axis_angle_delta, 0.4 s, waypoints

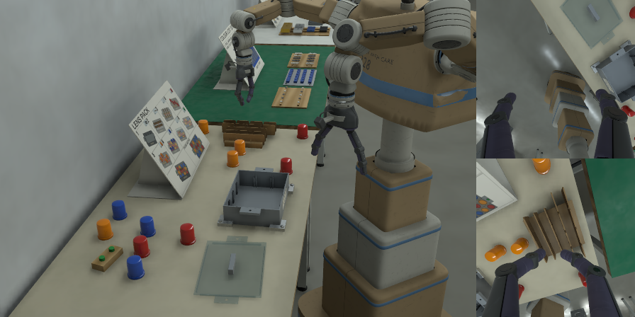R 274 -562 166, 0 2 -100, -87 -49 -1, 23, tips 0 -24 146, 0 15 147. L 403 245 306, 0 0 -100, 32 -95 0, 126, tips 0 75 146, 0 -74 147. Base. Camera 1103 1222 933, -36 -81 -46, -91 42 -4

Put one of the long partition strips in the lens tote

right position: -1.2 -6.7 -6.3; rotation: -0.04 -0.02 1.00 22.7; gripper: 0.4; thumb: 0.0 1.1 0.0; index: 0.0 -0.3 0.0
left position: 0.0 0.0 0.0
base: 0.0 0.0 0.0
